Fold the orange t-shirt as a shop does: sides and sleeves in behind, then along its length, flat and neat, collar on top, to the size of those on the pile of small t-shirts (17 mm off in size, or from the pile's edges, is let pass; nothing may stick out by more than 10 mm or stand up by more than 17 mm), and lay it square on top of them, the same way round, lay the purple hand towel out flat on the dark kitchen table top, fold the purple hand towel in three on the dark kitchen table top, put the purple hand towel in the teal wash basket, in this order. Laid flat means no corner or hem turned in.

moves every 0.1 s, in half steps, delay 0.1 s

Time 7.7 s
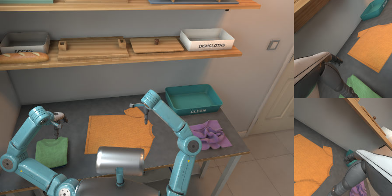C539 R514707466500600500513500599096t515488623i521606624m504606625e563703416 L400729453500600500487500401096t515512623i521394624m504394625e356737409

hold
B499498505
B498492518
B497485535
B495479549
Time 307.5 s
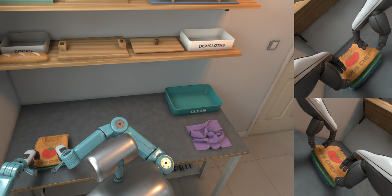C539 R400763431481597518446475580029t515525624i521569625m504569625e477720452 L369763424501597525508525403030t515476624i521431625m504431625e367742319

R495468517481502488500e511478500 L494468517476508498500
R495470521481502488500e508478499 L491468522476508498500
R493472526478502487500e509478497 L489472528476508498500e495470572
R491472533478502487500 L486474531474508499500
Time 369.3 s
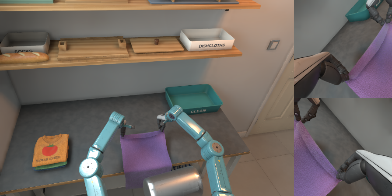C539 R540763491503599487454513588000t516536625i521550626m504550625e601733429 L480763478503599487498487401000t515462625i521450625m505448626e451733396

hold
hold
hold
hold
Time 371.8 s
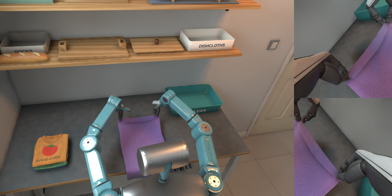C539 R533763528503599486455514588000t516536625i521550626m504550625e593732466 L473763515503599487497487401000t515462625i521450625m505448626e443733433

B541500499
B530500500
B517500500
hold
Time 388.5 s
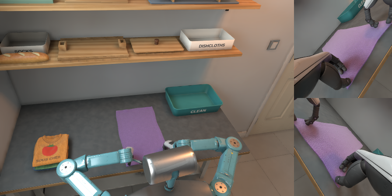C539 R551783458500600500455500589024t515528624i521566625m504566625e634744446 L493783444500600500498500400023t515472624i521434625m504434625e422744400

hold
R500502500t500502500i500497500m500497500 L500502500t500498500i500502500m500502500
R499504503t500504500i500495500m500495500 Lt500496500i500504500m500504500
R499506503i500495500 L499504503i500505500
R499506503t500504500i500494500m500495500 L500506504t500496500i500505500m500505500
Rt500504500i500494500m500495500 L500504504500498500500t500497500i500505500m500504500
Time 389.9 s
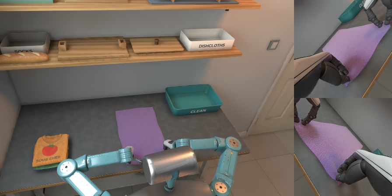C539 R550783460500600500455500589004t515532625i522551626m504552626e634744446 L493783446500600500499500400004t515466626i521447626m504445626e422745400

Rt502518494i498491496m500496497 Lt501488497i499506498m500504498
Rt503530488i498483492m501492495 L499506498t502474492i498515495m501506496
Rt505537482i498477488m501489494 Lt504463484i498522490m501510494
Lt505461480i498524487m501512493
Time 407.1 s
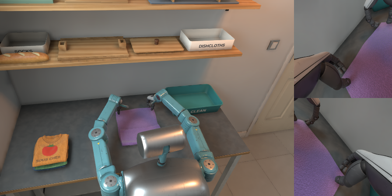C539 R525781561500600500454500589023t515527625i521566626m504566626e582742484 L468782547500600500498500400024t515473624i521434625m504434625e449743453

hold
hold
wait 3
R501500497 L499500498
hold
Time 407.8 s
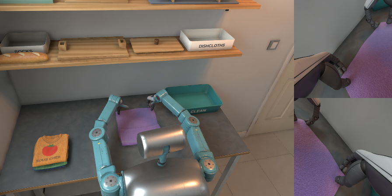C539 R525782561500600500454500589023t515527625i521566626m504566626e582743484 L468782547500600500498500400024t515473624i521434625m504434625e449743453

hold
hold
R499502498 L502502499
R500504496 L503504497
R502506495 L500506496
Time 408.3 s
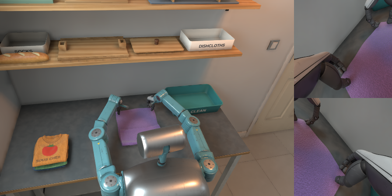C539 R525782561500600500454500589023t515527625i521566626m504566626e583743484 L468782547500600500498500400024t515473624i521434625m504434625e449744453

R501506497 L499506498
hold
hold
R500502500
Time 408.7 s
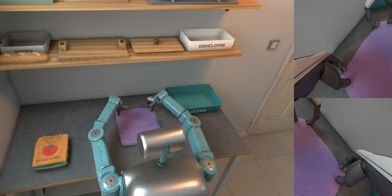C539 R526783560500600500454500589023t515528625i521566626m504566626e584744484 L468783546500600500498500400024t515473624i521434625m504434625e448744453

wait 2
Rt500506500i500494500m500494500 L502502499t500495500i500504500m500505500
R501504497 L501504497
Rt500506500i500493500m500494500 L501506497i500505500m500505500
R501506497t500506499i500493499m500494499 L501506497t500496500i500505500m500505500
R499506496t500506499i500493499m500494499 L501506497t500496500i500505500m500505500
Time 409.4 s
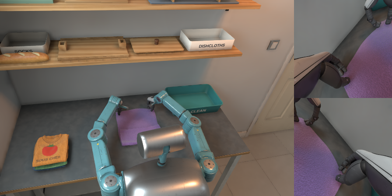C539 R526783560500600501454499589013t515532625i521560626m504560626e585744484 L468783546500600500498500400015t515469624i521438625m504439625e448744453

R499506496t500506499i500493499m500494499 L500506496t501496500i500506500m500506500
R499508498t500505500i500494500m500495500 Lt501495500i500506500m500506500
R501508497t500505500i500494500m500495500 L500508496t501495500i500506500m500506500
R500508496t500506500i500493499m500495500 Lt500494500i500507499m500501499
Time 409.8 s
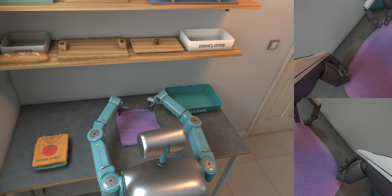C539 R526783559500600501454499589004t515536625i521555626m504554626e585744484 L469783545500600501498501400007t515466625i521443626m504443627e447745452

Rt500507500i500492498m500494500 L500510496t500494500i500508499
R499510498t500508499i500496499m500493499 Lt500493499i500508498
R499510498t502517494i498488495m501493496 L499508498t501491497m500505498
Rt504530487i497481491m501489493 Lt502478491i499515493m500510496
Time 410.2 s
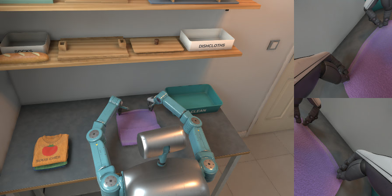C539 R525783559500600501454499589000t514538626i521549625m503552627e586744484 L469783545500600501498501400003t515463626i521446627m504442626e446745452

Rt505538479i497477487m502485491 Lt504466484i498523489m501514494
R500508500t505537480 Lt504463481i497525487m501512494
Ri497480489m503485492
hold
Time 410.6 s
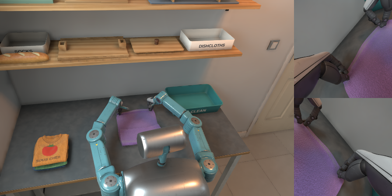C539 R525783558500600501454499589000t512541624i521544624m501552626e586744484 L469783545500600500498500400000t515461625i521446626m504449624e446745452

hold
hold
Lt504463481i497526487m501509496
hold
R501502497 L499500498
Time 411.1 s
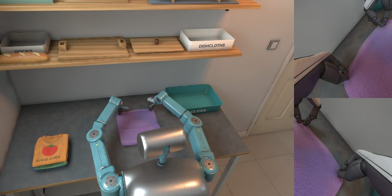C539 R525783558500600501454499589000t514541625i521545624m504553627e586744484 L469783545500600500498500400000t516461625i522446626m505449624e446745452

R503488490 L501486491501500502500i497527487
R505474483 L503474484503500501500m499509495
R503464480501500502500 L503464480503500501500
R505462479503500501500 L507462478503500501500
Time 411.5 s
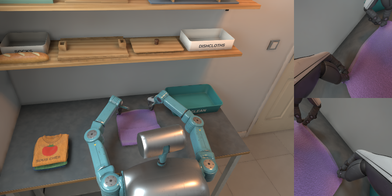C539 R526779556500600501454499589000t513541624i521545624m504553627e589743485 L469779542500600501498501400000t515461625i521447626m504450624e443744451

R506464476 L506464476503500501500i497527486
R507464472503500501500 L507464472504500500500
R507464468504500500500 L507464468
R508464465 L508464463503500501500t505462481i496526487
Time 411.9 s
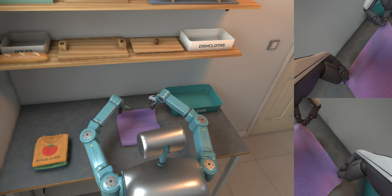C539 R527771551499600503454497589000t513541624i521545624m504553627e595741485 L471771537499600504498504400000t515461625i522448626m503450624e438741448

R508466463503500501500 L510466462503500501500
R508468459503500501500 L508468459504500500500
R511470455504500500500e534482494 L509470456m501509495e472484481
R511472453 L511474453503500501500t507472484
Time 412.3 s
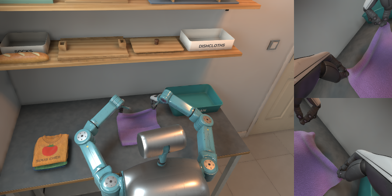C539 R529764542499600506455494589000t513541624i521545624m504553627e602738484 L473764528498600507498507400000t512452622i521453624m503450624e433739445

R512476451503500501500 L511478449503500501500m502509495
R511480449503500501500 L511482449504500500500t506482491i498511494m503506497
R512486445504500500500 L512484446504500500500t506481491i498511494
R512490445504500500500 L512490445503500501500t506477488i498514492m502508496
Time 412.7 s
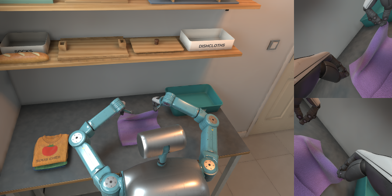C539 R532759531498600509455491589000t513541624i521545624m504553627e609736482 L475759518497599511498511401000t513451622i521454624m504449624e427737440

R512496445503500501500 L512496445503500501500t506474485i497518490m501511494
R512502445503500501500 L512504446504500500500t505480489i499513493m500508496
R512510445504500500500e528500490 L512510446504500500500t503488493i500508496m499505497e480500480
R510516447504500500500 L511516449503500501500t502495497i502503499m499502499e480500480
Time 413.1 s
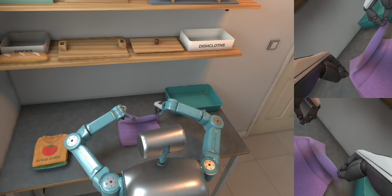C539 R535759518497599514455486588000t513542624i521545624m504553627e617736480 L478759504497599515498515401000t512451621i521454624m503448625e421737435

R510518452503500501500 L510520452503500501500t502503500i502497502m500500501
R509524456503500501500 L509526456503500501500t500505501i500496502m500499501
R508528459 L508530459503500501500i500497501
R507532461502500499500 L507532461503500501500
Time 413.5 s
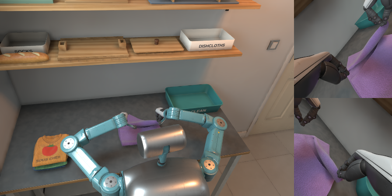C539 R537764508496599516456483588000t513542624i521545624m504553627e621738479 L480764495495598517498517402000t512453621i523452625m502447626e418739431

R507534466502498499500 L507532466503500501500t500502500
R506534470502498499500 L507534472503500501500i501497501
R506534475503500501500 L506534475
R504532477 L506534476
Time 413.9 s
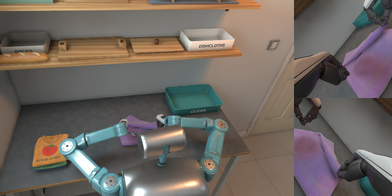C539 R538771502495598519455481587000t513542624i521545624m504553627e624742478 L482771488495598519498519402000t511454621i523453625m502447626e416743429

R505532479 L505532479502500499500
R505524483e506506498 L503524484m501501500
R502512493e502500499 L502512493i501497501
R499502498502500499500e500498500
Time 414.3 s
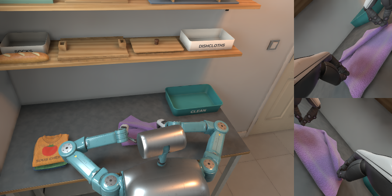C539 R539776498495598519455481587000t513542624i521545624m504553627e625744477 L483776485495598520498520402000t512454621i523453625m503447626e415746429

L500500500
Li501497501
hold
L501496508498504501500t500503500i501495501m500500499
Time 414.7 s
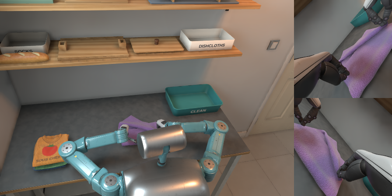C539 R539776498496598520455481587000t513542624i521545624m504553627e625744477 L483776485495598520498520402000t512455621i524452625m503447626e415746428

L502488523498510501500t500511501i502490502m499494500
L502482533496514500500t500518501i502483502m499487500
L501482538495516498500t501518502i500481502m500486501e500486500
L501482542495518498500i500488500m501491500
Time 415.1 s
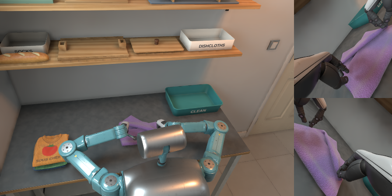C539 R539776498496598520455481587000t513542624i521545624m504553627e625744477 L483773491497598517489517402019t512471622i525437627m502436626e415744429

L501484544496520500500t501505501i499494499
L505486547496522500500t501501501i498498499
L505488549495522498500i498499499
L505490549493522498500t501499500
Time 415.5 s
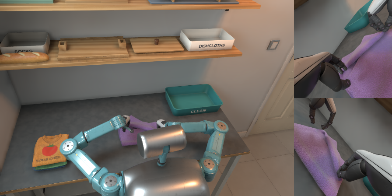C539 R539776498496598520455481587000t513542624i521545624m504553627e625744477 L484770500500599514476514404028t513475624i523432626m503432626e417743430

L506492551493522498500t501499500
L507494553495522498500
L507498553496522500500t501499500i499501499m501500499
L509502554494522502500
